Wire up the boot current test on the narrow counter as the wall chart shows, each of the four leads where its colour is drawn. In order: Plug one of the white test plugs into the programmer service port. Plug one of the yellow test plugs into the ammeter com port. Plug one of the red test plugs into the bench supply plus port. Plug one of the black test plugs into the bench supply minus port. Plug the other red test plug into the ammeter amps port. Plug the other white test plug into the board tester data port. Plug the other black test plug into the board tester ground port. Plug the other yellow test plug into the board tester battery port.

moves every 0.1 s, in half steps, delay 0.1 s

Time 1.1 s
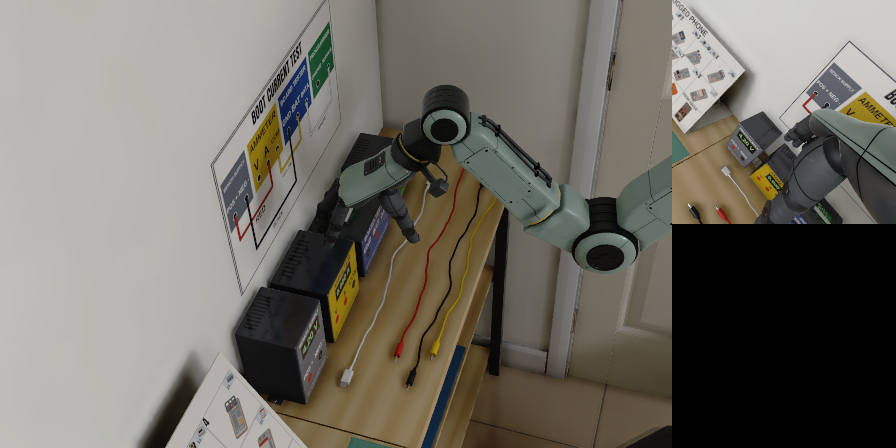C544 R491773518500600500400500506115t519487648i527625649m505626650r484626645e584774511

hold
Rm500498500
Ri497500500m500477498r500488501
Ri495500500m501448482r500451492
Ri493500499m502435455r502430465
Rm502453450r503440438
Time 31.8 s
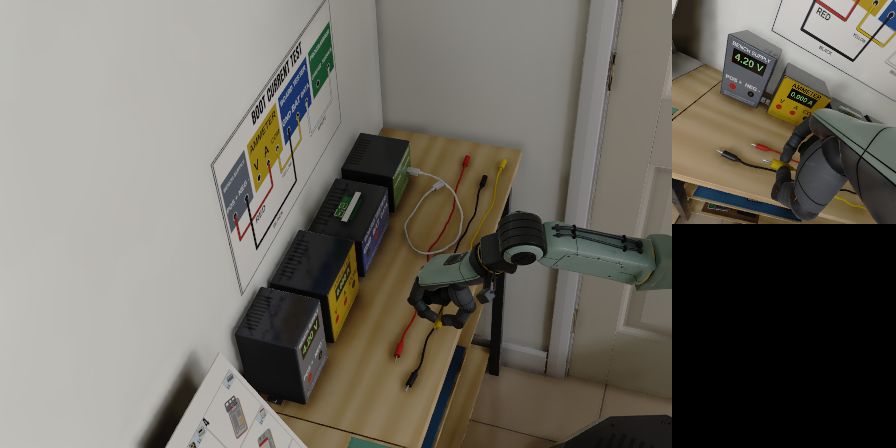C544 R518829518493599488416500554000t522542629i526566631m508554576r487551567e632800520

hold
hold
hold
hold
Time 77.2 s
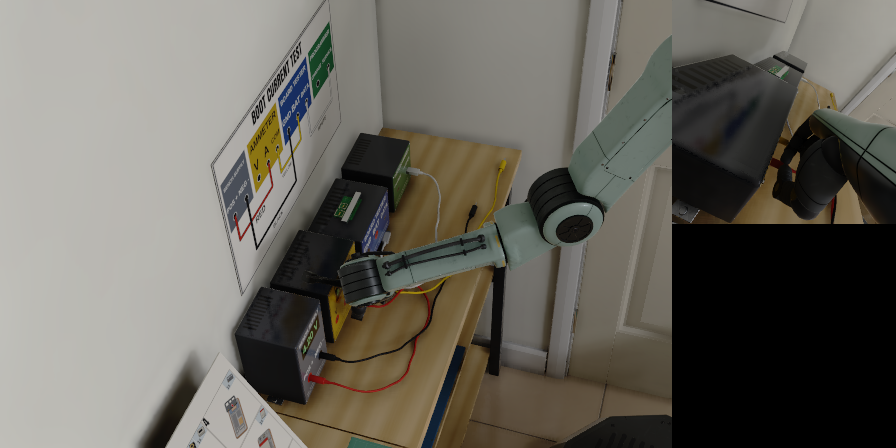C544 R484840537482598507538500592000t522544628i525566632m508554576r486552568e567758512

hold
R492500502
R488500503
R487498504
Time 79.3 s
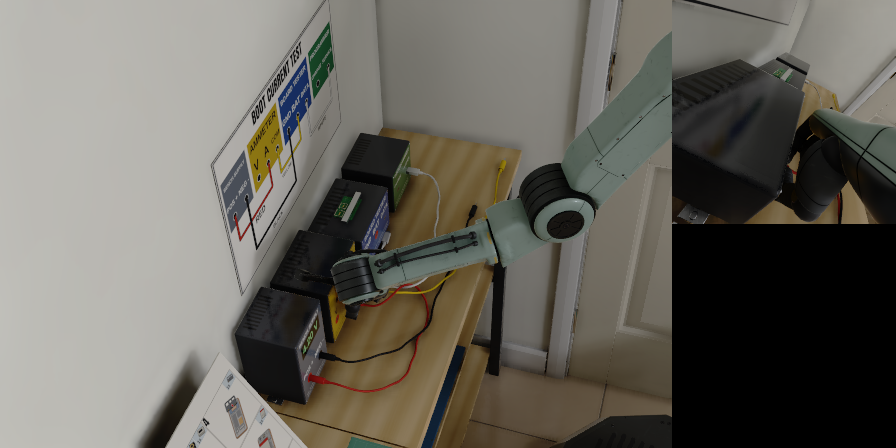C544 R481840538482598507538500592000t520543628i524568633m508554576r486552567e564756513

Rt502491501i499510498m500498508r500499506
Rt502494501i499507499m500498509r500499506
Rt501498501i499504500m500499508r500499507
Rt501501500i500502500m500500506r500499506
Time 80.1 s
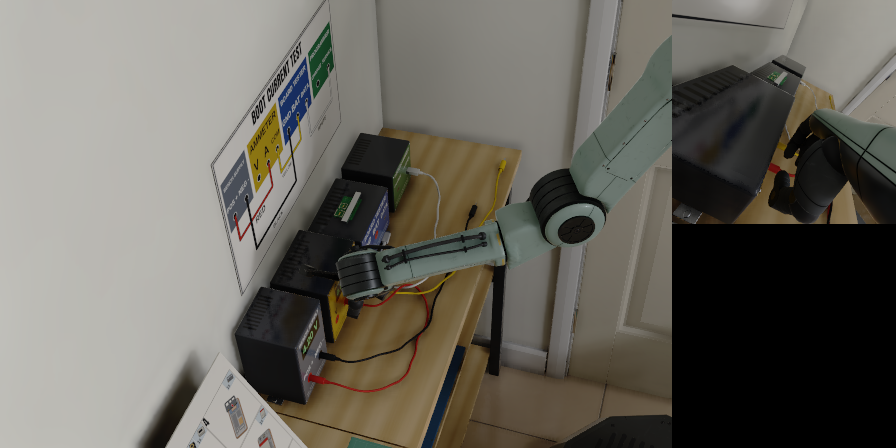C544 R484835537482598507538500592011t522535629i523578630m508552589r487548579e568759513

R573476494501506502500
R576486524503516505500i500499500
R564496556506522508500
R531506583506526508500
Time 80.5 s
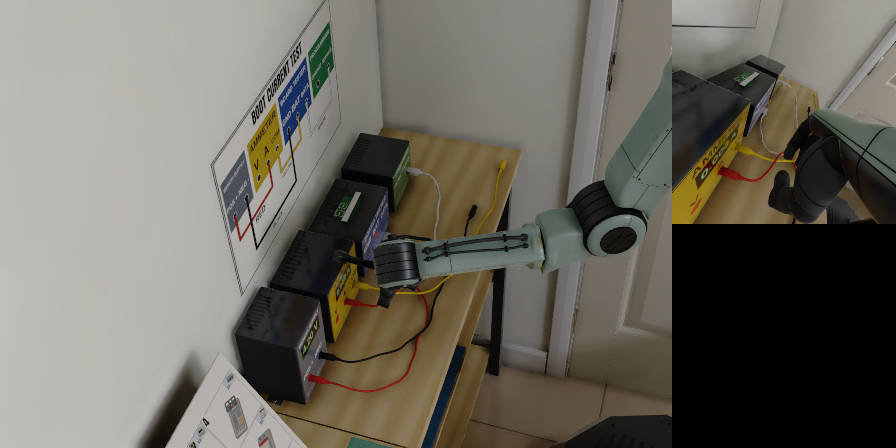C544 R500830539480597510545500589010t522535628i523577630m508552589r487548579e585767514

R500514593506526508500
R488524590506526508500
R489532579506522508500
R496532562505518506500
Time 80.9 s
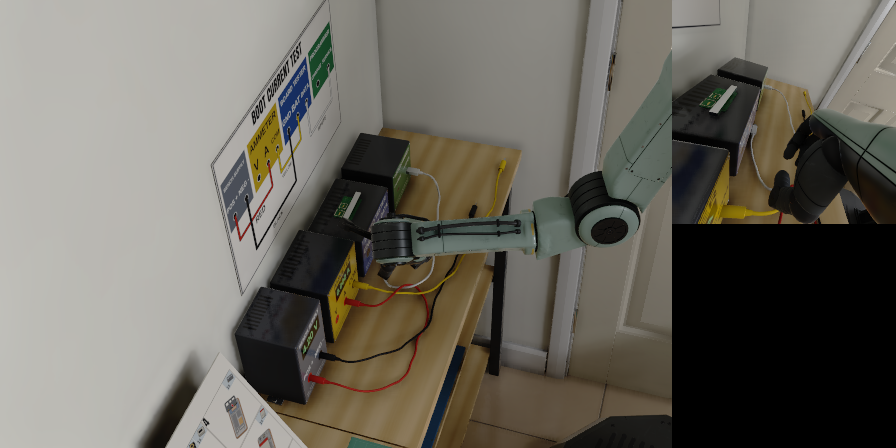C544 R500834559476595518562500579010t522536628i523577630m508552589r487548579e584767519

R500524542504512505500
R502512519
hold
R499500498
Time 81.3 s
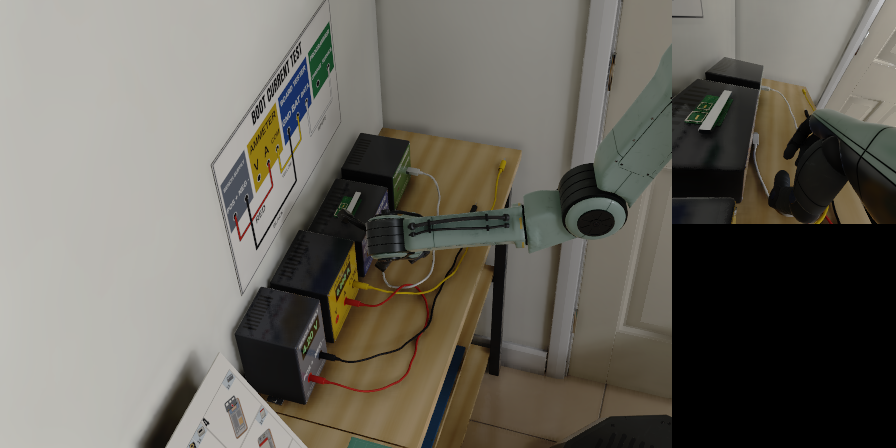C544 R500838567475594522567500574010t522536628i523577630m508552589r487548579e580765522

hold
R492506502
R477520507503500501500
R468530511504498503500
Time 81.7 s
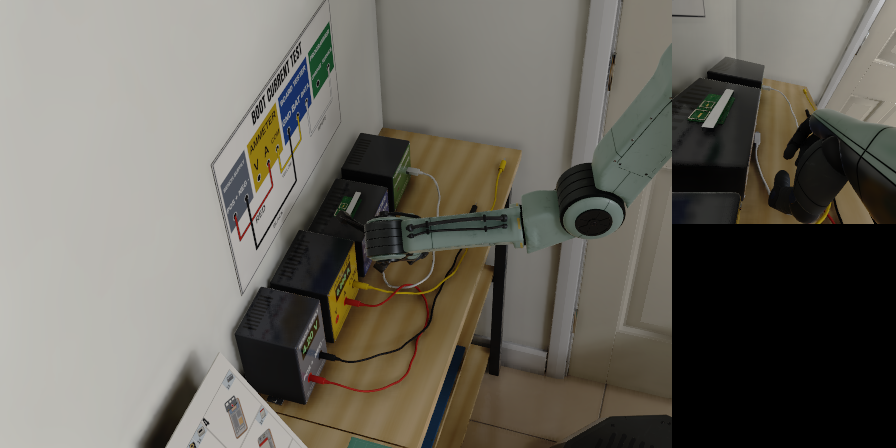C544 R499839567475594523567500574010t522536628i523577630m508552589r487548579e579765522

R473536508
R483538506
R493534503
R504524509500502500500
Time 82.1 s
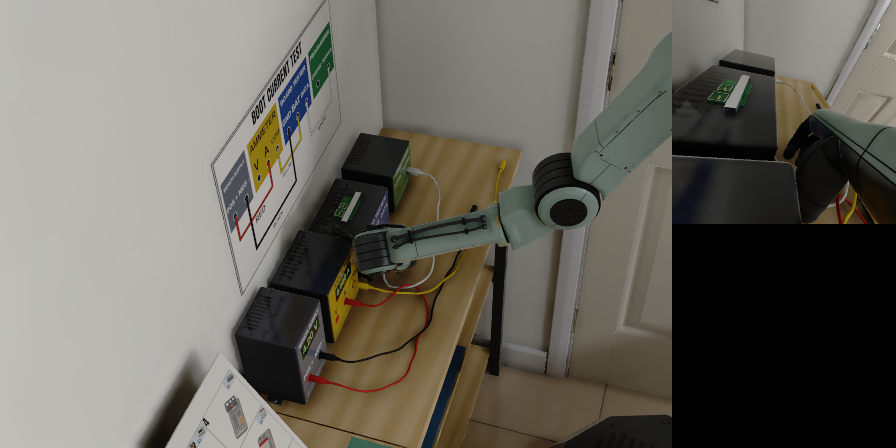C544 R493848569474593524566499575010t522536628i523577630m508552589r487548579e570760523

R513512523497506499500
R519504535496510497500
R521500539496510497500
R522498541496508497500
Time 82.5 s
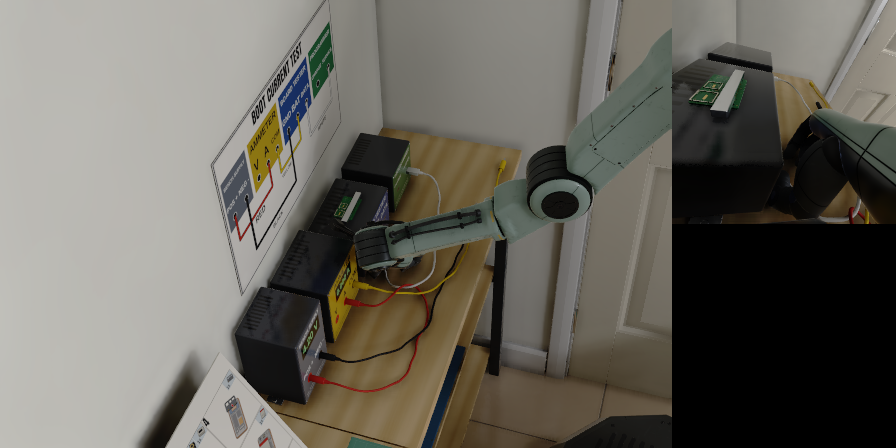C544 R496850575476594524570500571010t522536628i523577630m508552589r487548579e567758526

R522498545499506498500
R521500548499506498500
R521500548
R521500548499504498500
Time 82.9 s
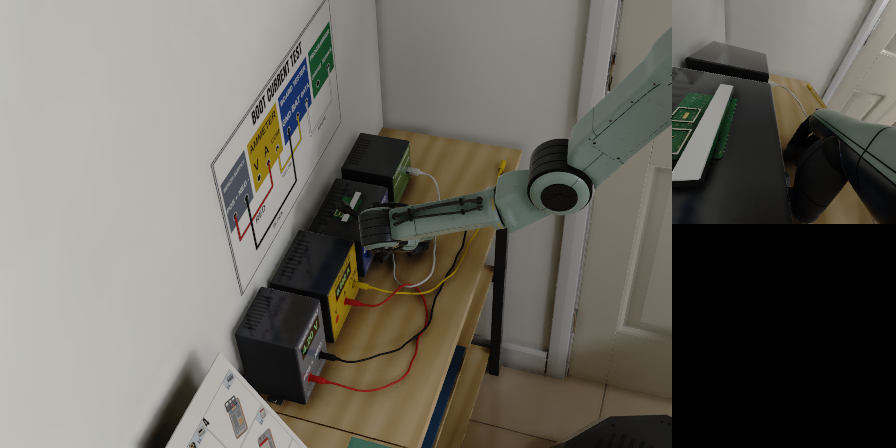C544 R501850585478595523573500568010t522536628i523577630m508552589r487548579e568758530

R523500544499508498500
R526498536497514499500
R530500526496522497500
R531500514496526495500
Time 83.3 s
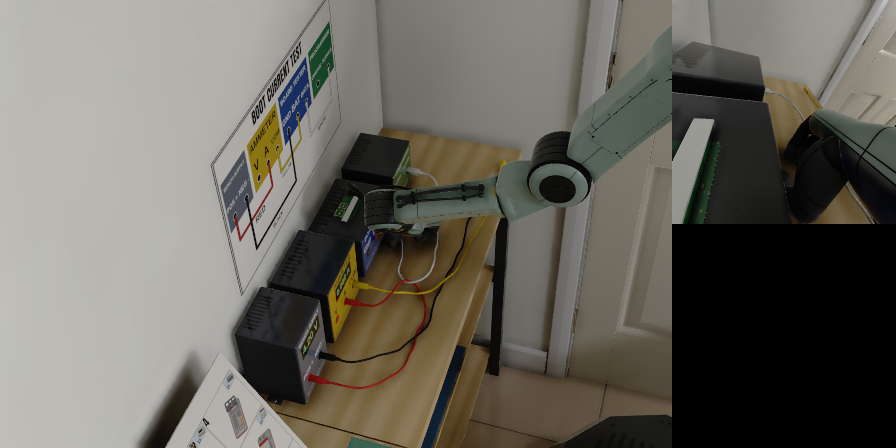C544 R507850594481596523579501562010t522535628i523577630m508552589r487548579e570758535

R533498504496526495500
R533500495496522495500
R528500493496518497500
R520500495496514497500
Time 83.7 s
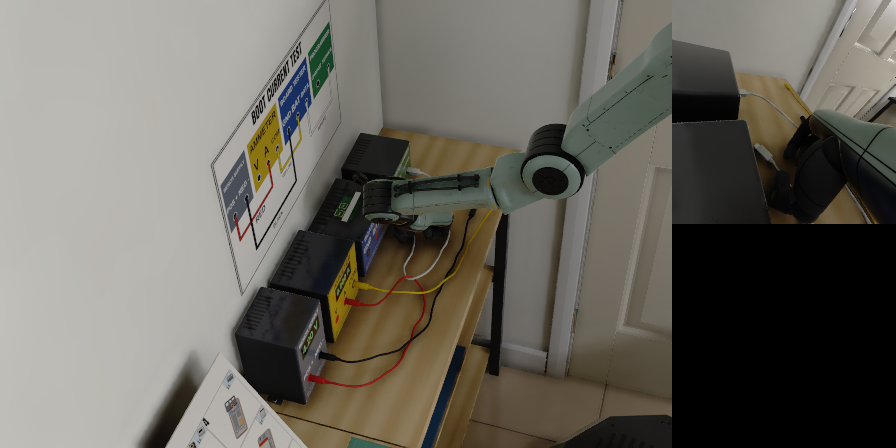C544 R515850594489597522589500545010t522535628i523577630m508552589r486548579e568757538

R510500497r500500501
hold
hold
Rr500501500
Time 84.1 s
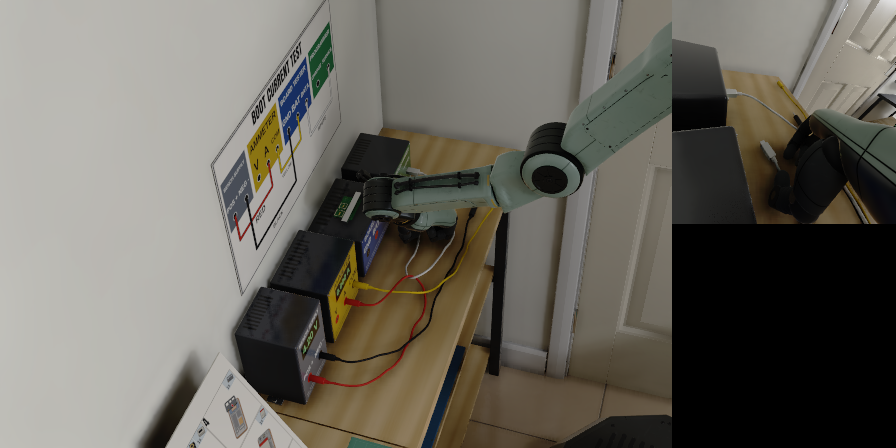C544 R516850594490597522591500542010t522536628i523577630m508552589r486548580e568756538

hold
hold
R499500507498506501500
R497500512497512499500
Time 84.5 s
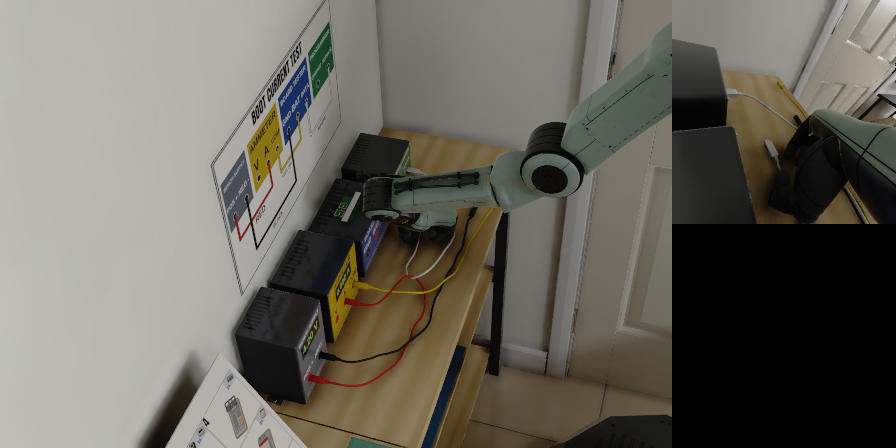C544 R516850594490597522591500542010t522536628i523577630m508552589r486549580e568756538

R495500513496512497500
R497500512495510498500
R499498507r500499500
R501498502500502500500
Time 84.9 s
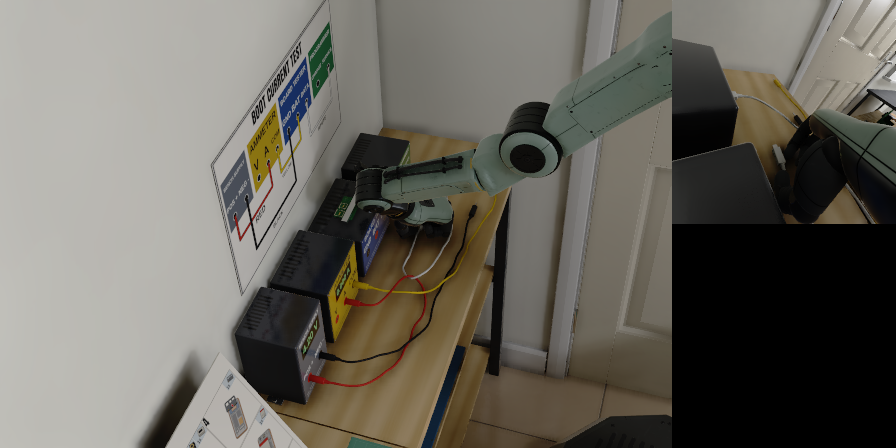C544 R515850596493598519594500534010t522536628i523577630m508552589r486549580e560749543

hold
hold
hold
hold
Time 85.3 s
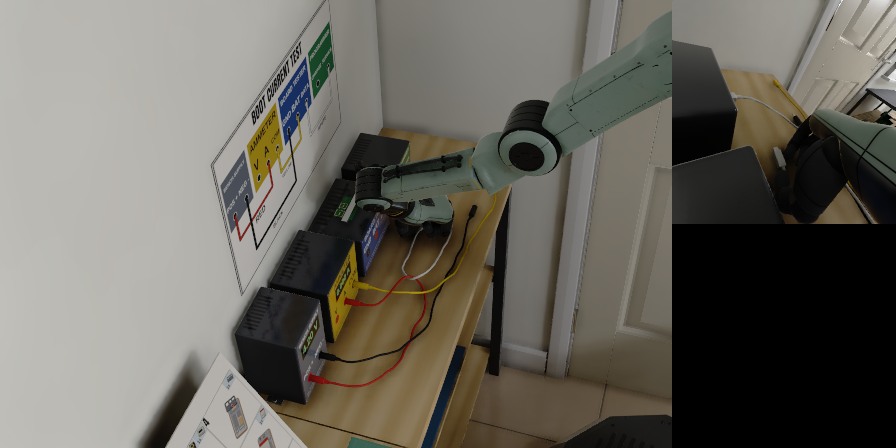C544 R516850596493598520594500534010t522536628i523577630m508552589r486548580e559749544

R495500494
R490498489
R491498491
hold
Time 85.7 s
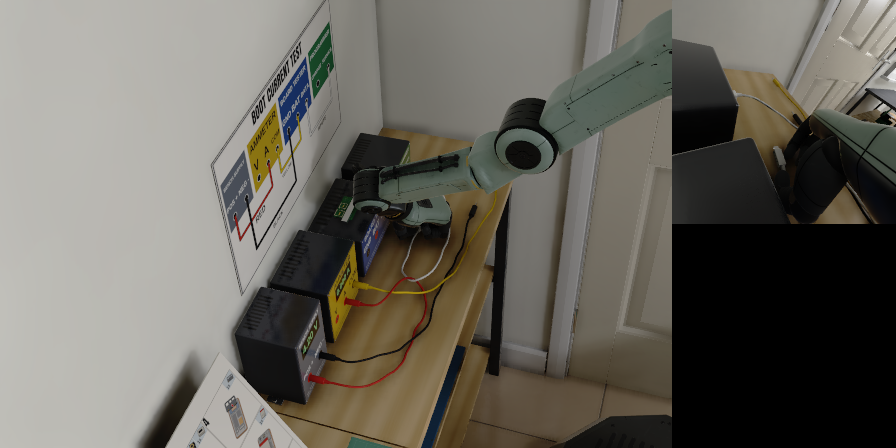C544 R514850595493598520594500534010t522536628i523577630m508552589r486548580e557747544

hold
hold
hold
R496500497
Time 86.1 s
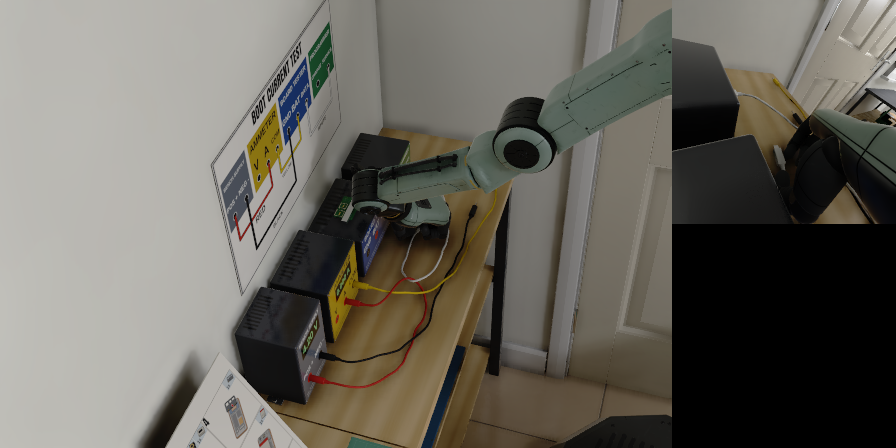C544 R514850595493598520594500534010t522536628i523577630m508552589r486548580e557747544

R493500495
hold
hold
hold
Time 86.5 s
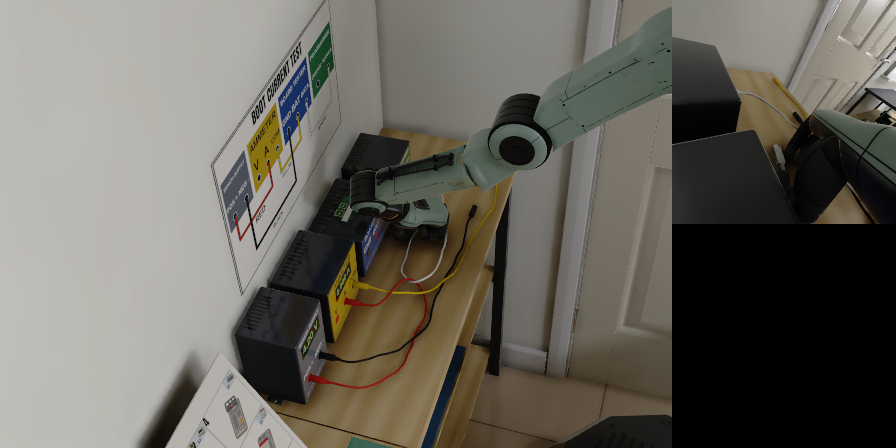C544 R513850594493598520594500534010t522536628i523577630m508552589r486548580e555745544

R498500496
R495500494
hold
hold
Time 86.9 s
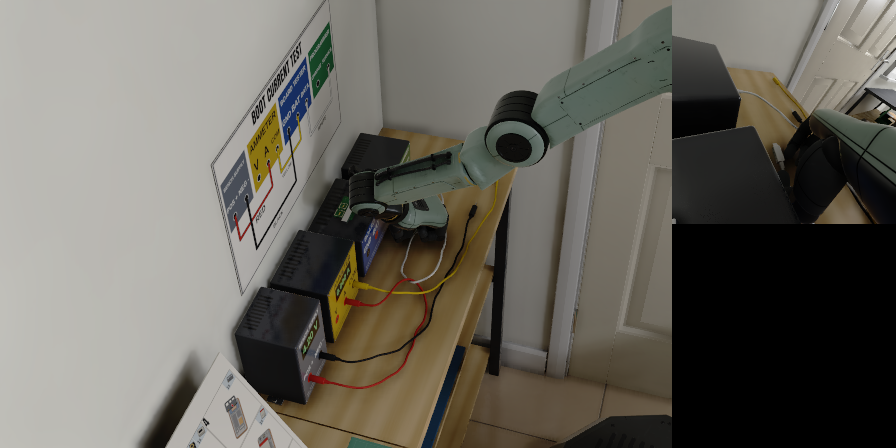C544 R513850593493598520594500534010t522536628i523577630m508552589r486548580e553743544

hold
hold
Rt500501500i500498500
Rt500505500i501495500
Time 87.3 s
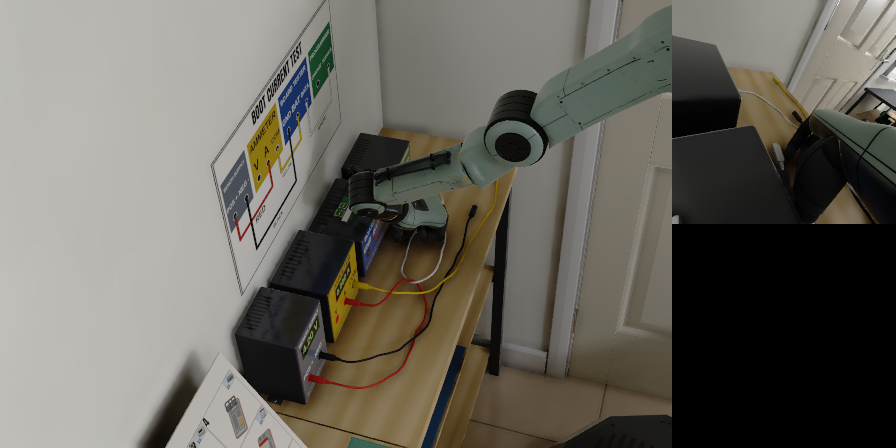C544 R513850593493598520594500534010t522536628i523577630m508552589r486548580e553743544

R500502500
Ri501495500
Ri500495500
Ri500495500
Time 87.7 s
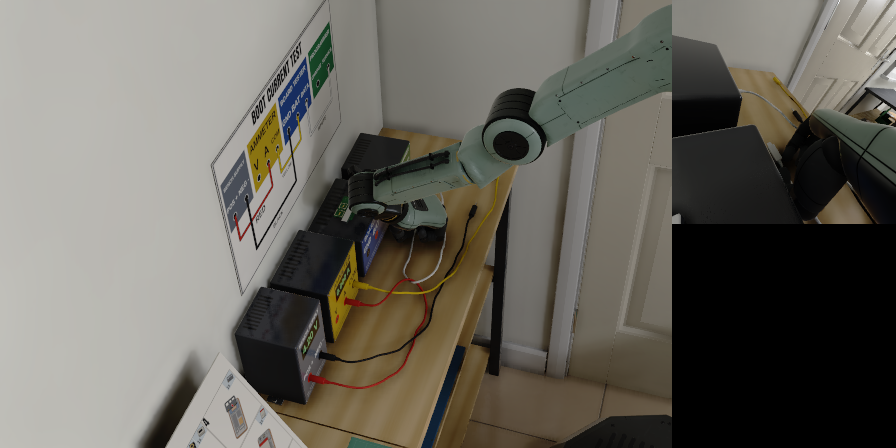C544 R512850593493598520594500534003t522540629i524571631m508552589r486548580e553742544

Rt500502500i501495500
Rt500503500i501495500
Rt500504500i501495500
Rt500504500i500495500
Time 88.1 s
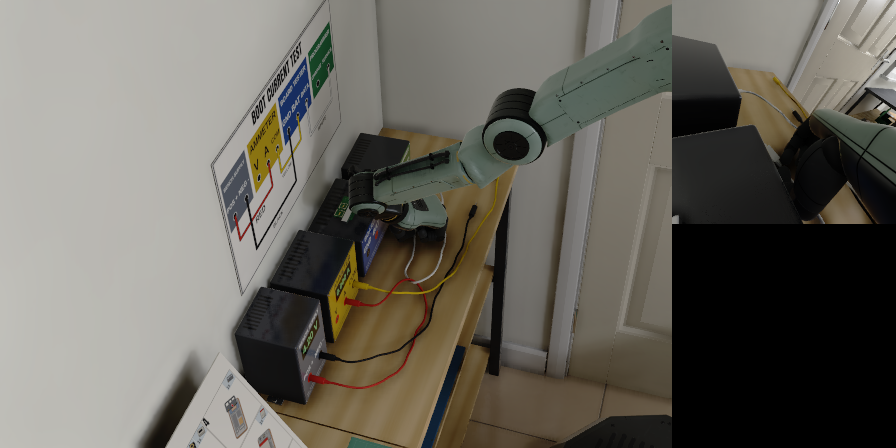C544 R512850593493598520594500534000t523542629i525565631m508552589r486548580e553742544

Rt500504500i499500500
Rt500505500
hold
R500502500t500505499
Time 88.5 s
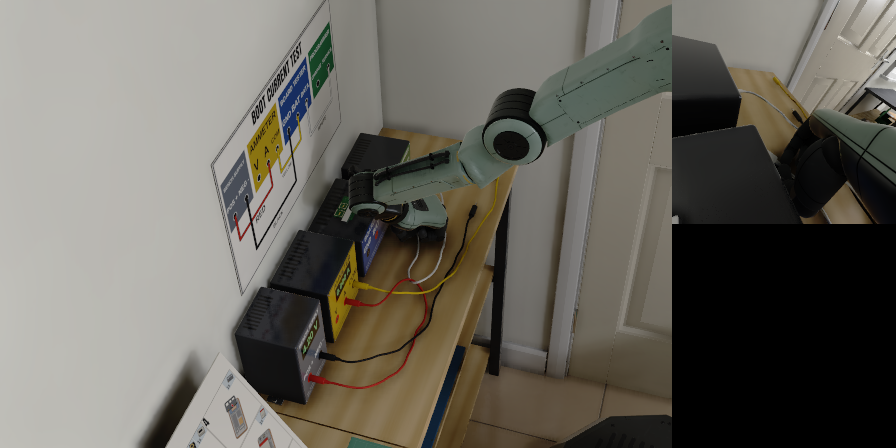C544 R512850593493598520594500534000t522546629i525565631m508552589r486548580e553742544

Rt500505499i500500499
hold
Rt500505500
R500500500t500500499
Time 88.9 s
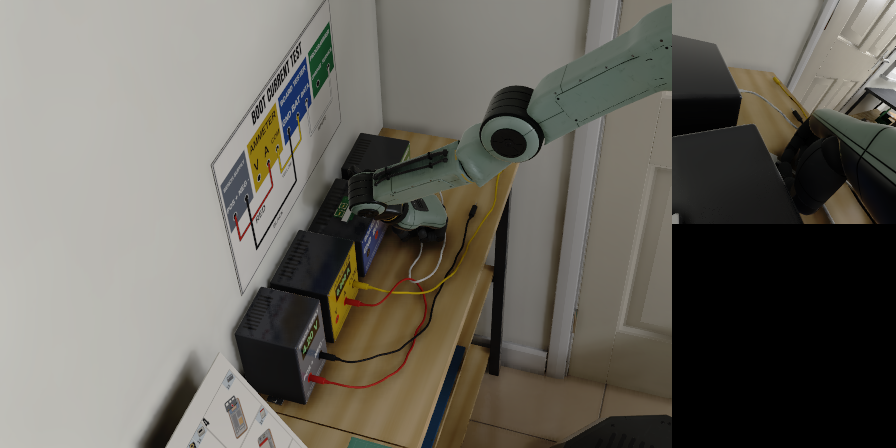C544 R512850593493598520594500534000t522549629i525566631m508552589r486548580e552741544

Rt501503498i501495498m500500499r500501499
Rm500500498r500501498
Rm500500497r500501497
hold
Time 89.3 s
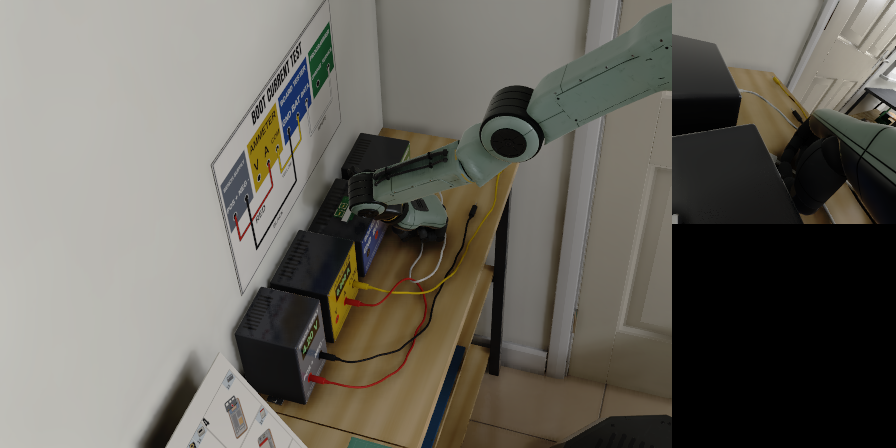C544 R513850593493598520594500534000t522549629i525566631m508552588r486549578e551741544

Rt500501498i500498498m500500499
Rt500496499i500503499m500500502r500499501
Rt500492500i499507500r500499503
Rt500491500i499508500m500500503
